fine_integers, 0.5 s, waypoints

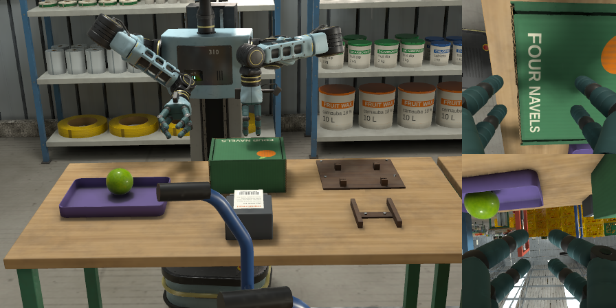R 495 -41 148, 92 2 -38, 0 100 7, 20, tips 19 -18 131, 19 18 131, -19 18 131, -19 -18 131. L 463 198 149, 4 1 -100, 99 10 4, 73, tips 19 45 131, 19 -45 131, -19 -45 131, -19 45 131. Base. Camera 2316 378 792, -92 -12 -36, -12 99 -3
49546,-4083,14774,467,19618,618,1955,1881,-1818,13086,1857,1757,13073,-1857,1790,13105,-1857,-1774,13070,46314,19799,14943,20885,23109,479,7325,1854,4473,13087,1857,-4472,13082,-1857,-4491,13110,-1857,4456,13112,0,0,0

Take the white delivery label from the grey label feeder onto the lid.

49503,-4070,19696,465,19610,618,1777,1881,-1631,13076,1857,1750,13140,-1857,1720,13139,-1857,-1670,13138,48796,21244,18322,24235,19606,296,7386,1855,4497,13085,1857,-4513,13079,-1857,-4533,13107,-1857,4480,13109,6,12,1
